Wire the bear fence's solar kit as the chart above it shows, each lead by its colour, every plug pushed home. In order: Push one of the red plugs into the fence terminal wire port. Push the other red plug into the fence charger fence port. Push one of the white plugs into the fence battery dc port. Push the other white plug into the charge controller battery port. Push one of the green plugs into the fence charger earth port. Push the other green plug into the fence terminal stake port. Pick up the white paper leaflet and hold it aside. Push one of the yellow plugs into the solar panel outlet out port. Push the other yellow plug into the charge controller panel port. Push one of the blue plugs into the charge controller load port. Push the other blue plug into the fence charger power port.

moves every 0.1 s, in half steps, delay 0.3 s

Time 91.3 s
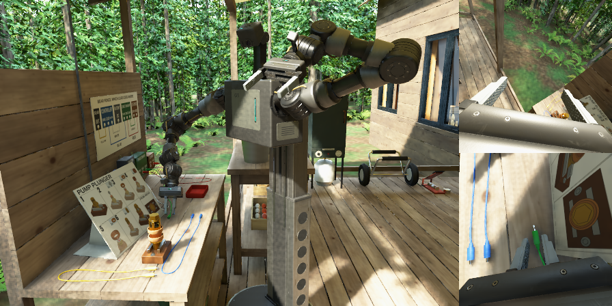C513 R424657619496584446400500507026e420564710 L522507473432550446432486572110e624490495

R500500500
hold
hold
R500500500500500500475
hold
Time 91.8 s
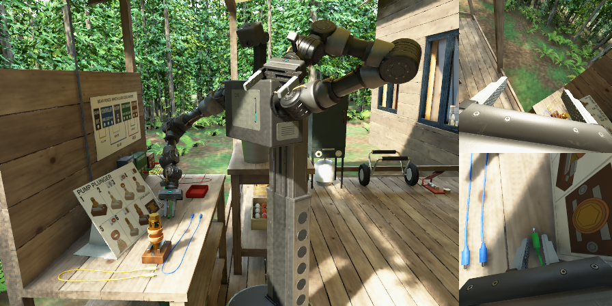C513 R424659618496584446400500507026e421566709 L522507473432550446432486572110e624490495

hold
hold
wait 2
R500490500
R500472500
